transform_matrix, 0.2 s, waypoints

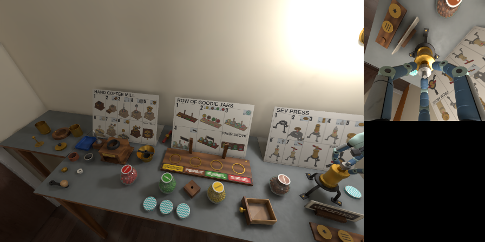R 508 -323 210, -1 0 -100, 100 7 -1, 37, tips 0 -26 146, 23 13 147, -23 13 147. Base. Camera 55 226 707, 76 15 -64, 19 -98 0
matrix: -0.074 0.997 -0.007 0.508 0.997 0.074 0.001 -0.323 0.001 -0.007 -1.000 0.210; gripper: 0.037; thumb: 0.000 -0.026 0.146; index: 0.023 0.013 0.147; middle: -0.023 0.013 0.147
base: 0.000 0.000 0.000

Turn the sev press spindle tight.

matrix: -0.533 0.846 -0.012 0.508 0.846 0.533 0.004 -0.323 0.009 -0.008 -1.000 0.210; index: 0.024 0.013 0.147
